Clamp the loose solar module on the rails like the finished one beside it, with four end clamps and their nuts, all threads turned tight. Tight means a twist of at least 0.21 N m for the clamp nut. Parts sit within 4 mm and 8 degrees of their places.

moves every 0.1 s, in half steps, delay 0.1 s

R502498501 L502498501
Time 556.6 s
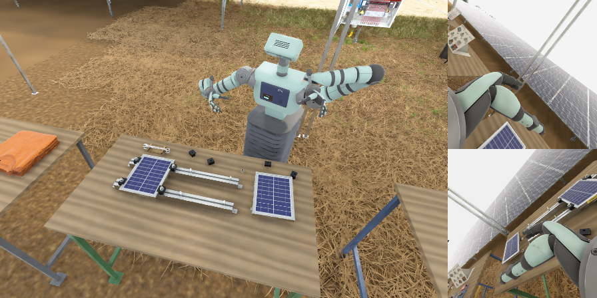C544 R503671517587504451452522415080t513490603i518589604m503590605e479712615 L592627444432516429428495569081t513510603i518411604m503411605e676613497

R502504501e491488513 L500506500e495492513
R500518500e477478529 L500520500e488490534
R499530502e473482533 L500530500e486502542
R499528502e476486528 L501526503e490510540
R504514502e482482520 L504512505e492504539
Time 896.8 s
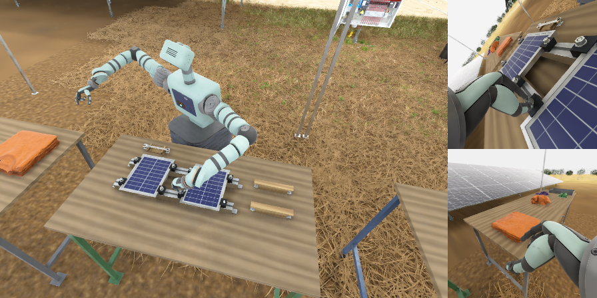C544 R290693543505572430400500494034t513507605i513571605m505536562e355652636 L454721405495600502591506458002t513472604i513451605m505463560e530662440

L501498503500594500500
L501498503500594500500i503515494m500500497
L501496503498594499500
L501498503499596497500
L501498503499594497500t501487495m500500498
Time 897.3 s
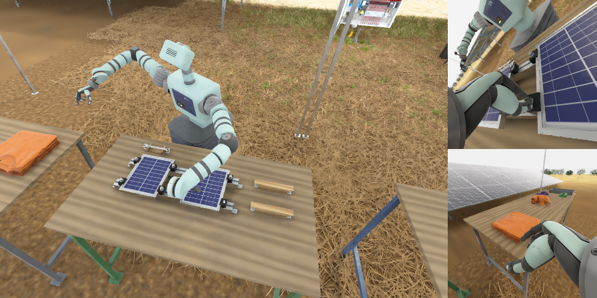C544 R290693543505572430400500494034t513507605i513571605m505536562e355652636 L454721405497600505525505403002t513471604i514451605m505463556e510667431

L501496503498594499500
L501496503498594499500
L502498501498596499500m500500498
L502498501496596498500
L504496502496596498500
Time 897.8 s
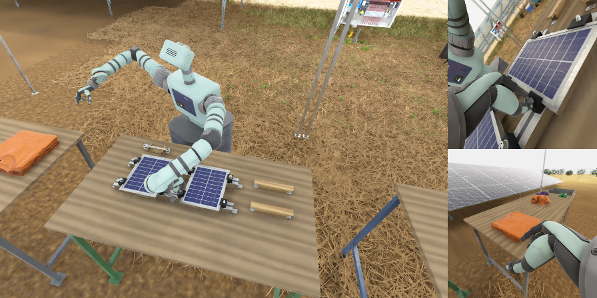C544 R290693543505572430400500494034t513507605i513571605m505536562e355652636 L454721405502600505440505420002t513471604i515451605m505463554e491660430

L504496502498596499500
L502498501498594499500
L503498499498594499500
L503496499500594500500
L503496499500594500500
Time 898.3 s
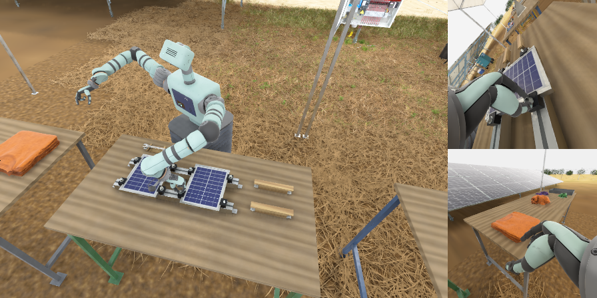C544 R290693543505572430400500494034t513507605i513571605m505536562e355652636 L454721405505600501400505497002t512471604i515451605m505463553e489651432

L503498499499594502500
L503498499499594502500
L503496499500592500500t503487496m500499499
L503498499500592500500
L503498499499592502500
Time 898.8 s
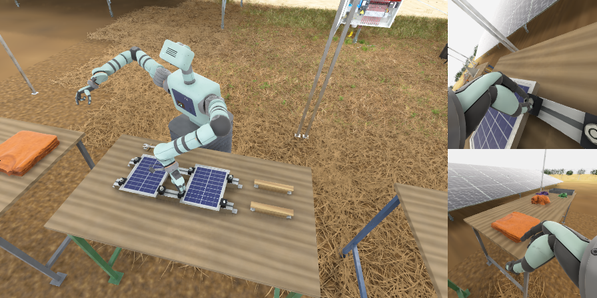C544 R290693543505572430400500494034t513507605i513571605m505536562e355652636 L454721405504600497435505576002t512472604i515452605m505462553e501645434

L502498501499592502500
L502498501500592500500t504485495
L503498499500592500500
L502498501501594503500
L500498500501590503500
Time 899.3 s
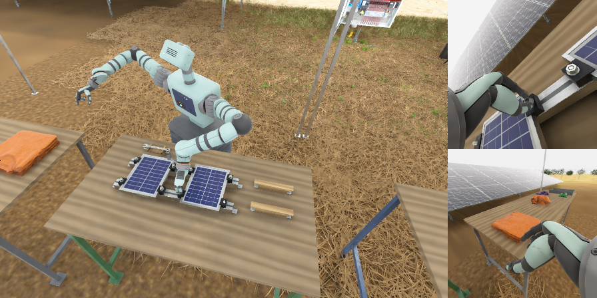C544 R290693543505572430400500494034t513507605i513571605m505536562e355652636 L454721405500600495518505598003t514472604i515452605m505462552e523646440

L500496500499574502500
L500496500499552502500
L500496500501528503500
hold
hold
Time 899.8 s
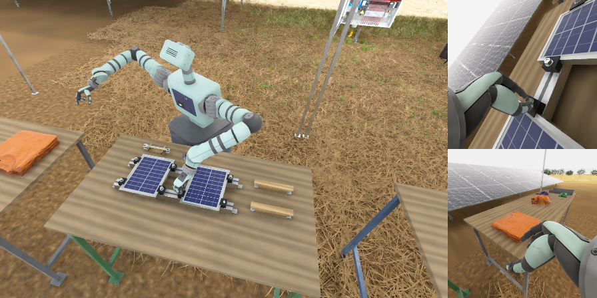C544 R290693543505572430400500494034t513507605i513571605m505536562e354652636 L454721405496600496563506577003t514472604i515452605m505462552e535649446

L499496502500500500500
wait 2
Lt501489497i501511496
Lt500496499i500504499
Lt500501500i500499500
Lt500501500i500499500
L502496501t500501500i500498500
Lt501502500i500498500
Lt500504500i500494500m500500502
Lt499504500i499495500m500501505
Lt499502500i499496500
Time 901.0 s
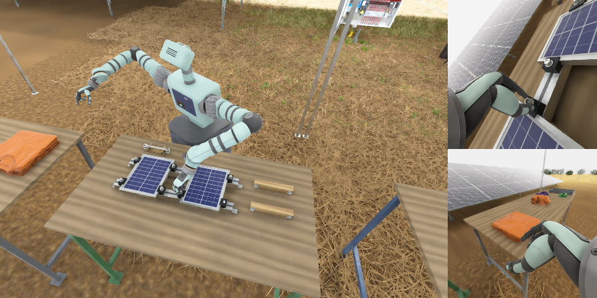C544 R290693543505572430400500494034t513507605i513571605m505536562e355652636 L454721405496600496563506577008t514476605i514448605m505462553e535649446

Li499498500m500500505
L502498501500498500500m500501505
L502496501500486500500
L501496503500468500500m500501503
L501496503501440498500m500500502e460488478
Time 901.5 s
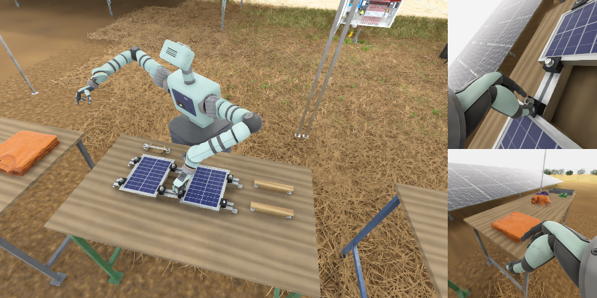C544 R290693543505572430400500494034t513507605i513571605m505536562e355652636 L454721405497600496557506582012t513478605i513443606m506464561e534648445

L501496503501414498500
L502496501498402499500
L501498503498398499500e404482463
L501498503500398500500
L500496500500398500500
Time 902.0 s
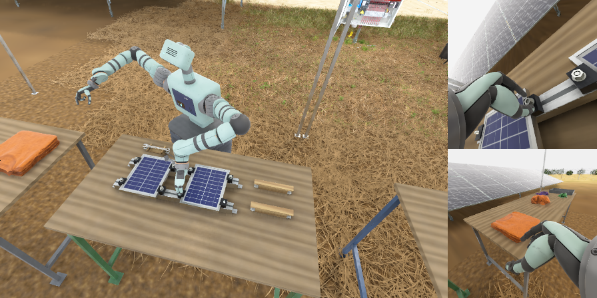C544 R290693543505572430400500494034t513507605i513571605m505536562e354652636 L454721405500600495487505599012t513478605i513443606m506464562e518645438

L502498501501398498500
L501498503501398498500
L501496503501400498500
L501496503501400498500
L502498501501400498500
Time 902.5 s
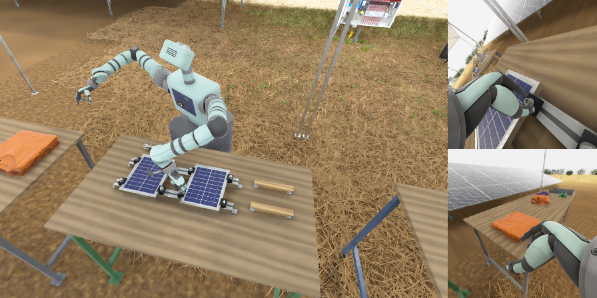C544 R290693543505572430400500494034t513507605i513571605m505536562e355652636 L454721405504600498411504546012t513478605i513443606m506464562e496646434

L502498501500402500500
L502498501500402500500
L502498501500402500500
L502498501500402500500
L504500500500400500500
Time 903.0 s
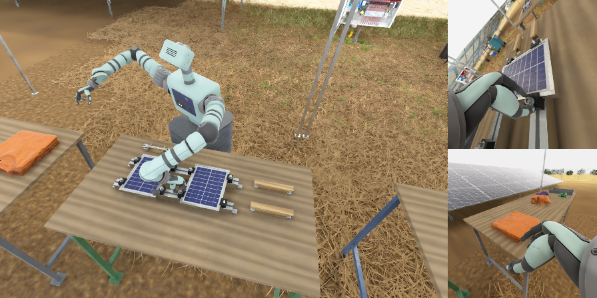C544 R290693543505572430400500494034t513507605i513571605m505536562e355652636 L454721405504600503411505454012t513478605i513443606m506464562e487653432

L504500500500400500500
L504498500501402503500
L504498500501402503500
L504498500500400500500
L504498502500400500500
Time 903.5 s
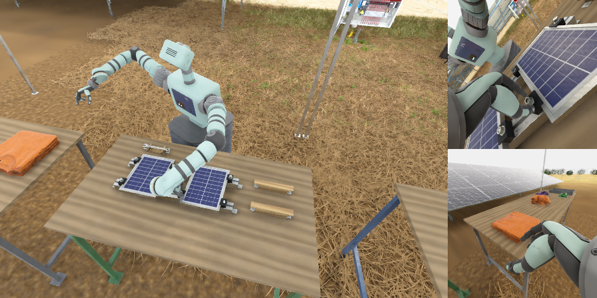C544 R290693543505572430400500494034t513507605i513571605m505536562e355652636 L454721405500600505486505401012t513478605i513443606m506464562e497663430

L504498502499400502500
L502496501499402502500
L502496501499400502500
L501496503499400502500
L501496503499404502500
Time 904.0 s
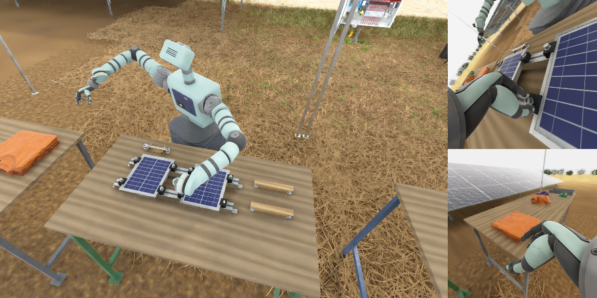C544 R290693543505572430400500494034t513507605i513571605m505536562e355652636 L454721405496600503578505438012t513478605i513443606m506464562e526664437

L501496503499424502500
L501498503499450502500
L499498502499476502500
hold
L501498503
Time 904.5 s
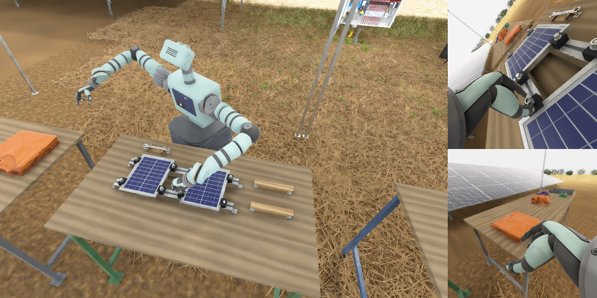C544 R290693543505572430400500494034t513507605i513571605m505536562e354652636 L454721405495600501599505484012t513478605i513443606m506464562e534660442

hold
hold
hold
L504498502500492500500t500494500i500505500
L504500502500486500500
L503500504500490500500i500506500
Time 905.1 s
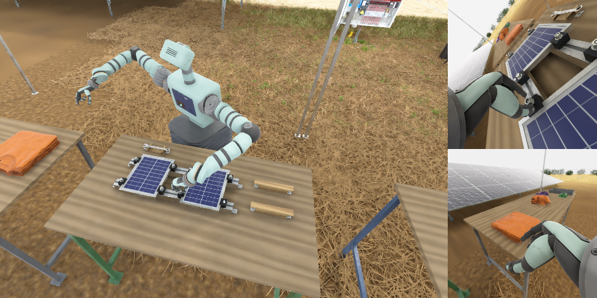C544 R290693543505572430400500494034t513507605i513571605m505536562e355652636 L454721405495600500599505486010t513477605i513444606m506464562e534660442

L501498503t499495500i500506500
Lt499495500i500506500
L502498501500502500500t500497499i501504499
L502498501500520500500t501491497i502508497m500500498
L502498501500540500500t502486494i503514494m500500497
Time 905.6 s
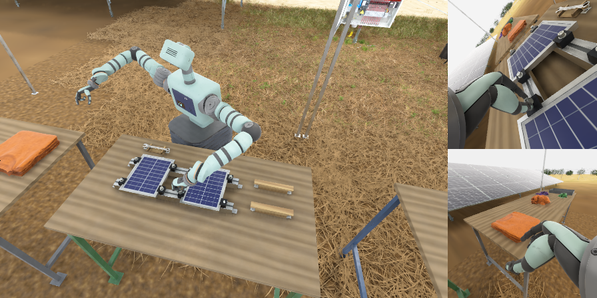C544 R290693543505572430400500494034t513507605i513571605m505536562e355652636 L454721405495600500599505490003t513472605i513450606m506464562e535659443

L502498501500564500500t501485494i502515493
L501498503500584500500t501485495i502516494m500500497
L499498502500592500500m500500497
L501496503500594500500
L501498503500596500500m500500497
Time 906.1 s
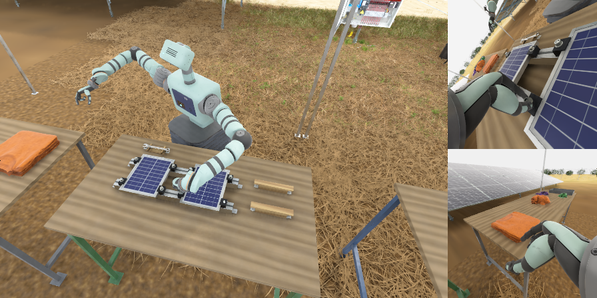C544 R290693543505572430400500494034t513507605i513571605m505536562e355652636 L454722405496600503574505433001t513471604i513451605m506463558e523666435

L501498503498594499500
L501498503498594499500
L500498504498594499500m500500498
L501498503498594499500
L501498503498594499500
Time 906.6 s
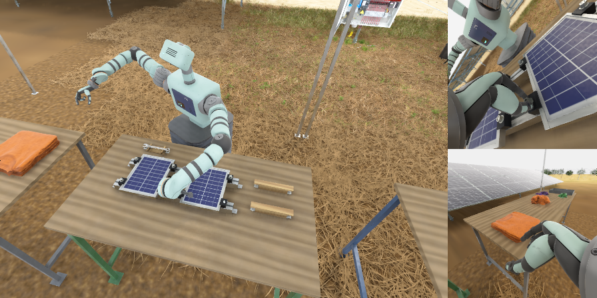C544 R290693543505572430400500494034t513507605i513571605m505536562e355652636 L454722405499600505495505400002t513472605i513451605m506463555e500666430

L503498504498596499500m500499498
L503498504498596499500
L503498504496596498500
L504498502498596499500
L504498502498594499500
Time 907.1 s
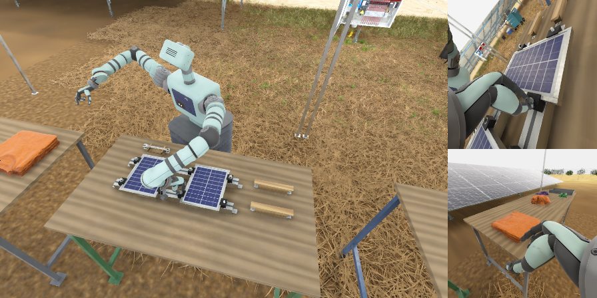C544 R290693543505572430400500494034t513507605i513571605m505536562e355652636 L454722405503600503419504441002t514472605i513451605m506462553e489656431

L504498502498594499500
L504498502498596499500
L504498502500596500500
L504498500500594500500
L504498500499594502500
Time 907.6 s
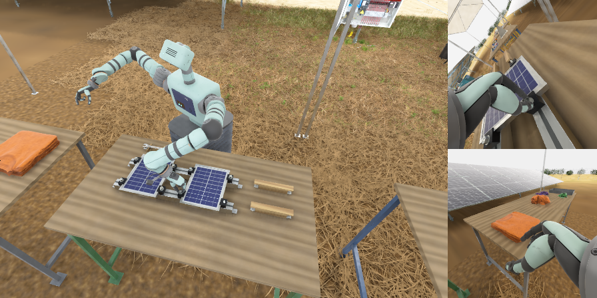C544 R290693543505572430400500494034t513507605i513571605m505536562e355652636 L454722405505600499404505526002t514471605i513451606m506462553e493648433

L504498502499594502500
L504498500500594500500
L504498500500592500500
L503498499500592500500
L503498499502594501500
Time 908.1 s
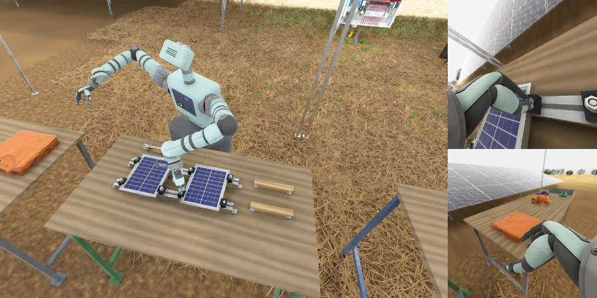C544 R290693543505572430400500494034t513507605i513571605m505536562e355652636 L454722405503600495460505592002t514471605i513451606m506462553e510645436

L504498500501594503500
L504498500501594503500
L502498501501590503500t499484494
L502498501499572502500
L503496499499552502500
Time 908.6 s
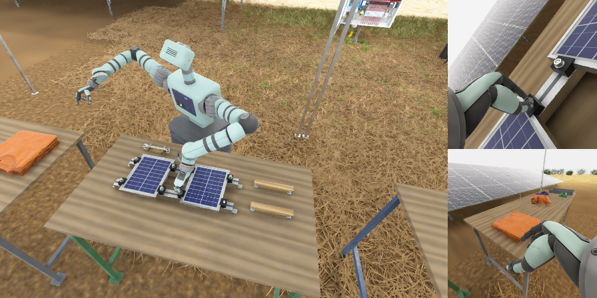C544 R290693543505572430400500494034t513507605i513571605m505536562e355652636 L454722405498600495546505589002t514471605i513451606m506462553e532648444

L503498499501528503500
L503498499
hold
hold
L503496499500500500500
Lt500488496i502512496
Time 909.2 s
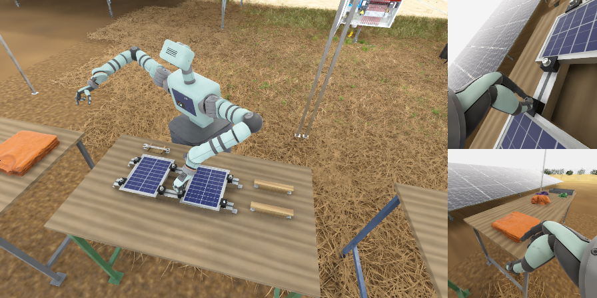C544 R290693543505572430400500494034t513507605i513571605m505536562e354652636 L454722405496600496566506575002t513471605i513451606m506462553e536649446

Lt500496499i501504499
Lt500501500i500499500
Lt500501500i500499500
Lt499501500i499498500
Lt499502500i499498500
Lt499505499i499494499m500500501
Lt500506499m500500502
Lt500503500m500501506
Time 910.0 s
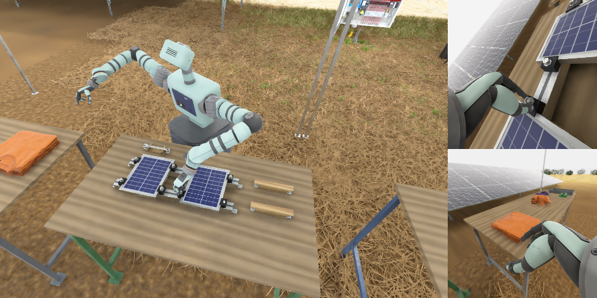C544 R290693543505572430400500494034t513507605i513571605m505536562e355652636 L454721405496600496566506575008t513475605i513447606m506462553e536649446

Lm500501504
L501498503500498500500m500501506
L501496503500486500500
L502494501500470500500m499500504
L502496501500440500500e463490480
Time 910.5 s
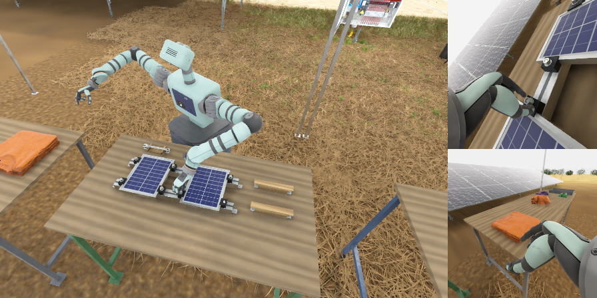C544 R290693543505572430400500494034t513507605i513571605m505536562e355652636 L454721405497600496562505578012t513478605i512443605m506464560e535649446

L501498503500414500500
L501496503500402500500
L501496503500398500500
L502496501498398499500
L501496503499398497500
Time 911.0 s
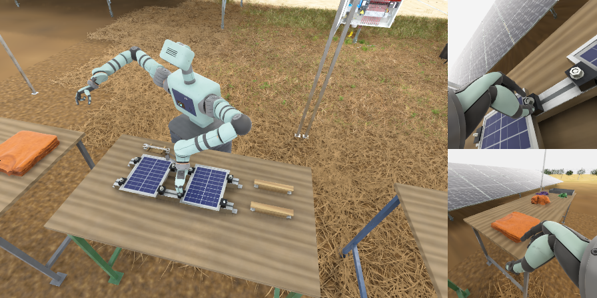C544 R290693543505572430400500494034t513507605i513571605m505536562e354652636 L454721405500600495490505599012t513478605i512443605m505464562e520646439

L501498503501398498500e400494479
L501498503501398498500
L501496503501400498500
L501498503500400500500
L502498501500400500500
